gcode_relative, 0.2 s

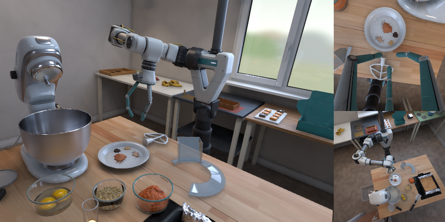R 512 -55 148, 18 -2 -98, -32 -95 -4, 48, tips 0 -31 199, 27 15 199, -26 15 199. Base. Camera 1115 559 493, -74 -57 -34, -63 77 8

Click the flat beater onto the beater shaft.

G91 G1 X-29.1 Y5.9 Z-31.6 A-0.1 B1.7 C3.8 S47.8
